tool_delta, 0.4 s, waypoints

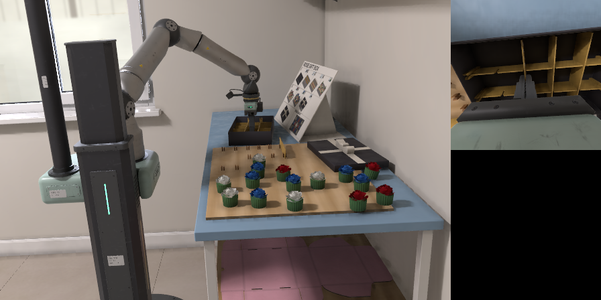R 84 442 1719, -1 100 0, 15 0 99, 1. Camera 475, -2 29 96, 100 6 0

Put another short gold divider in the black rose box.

R500500500500500500515
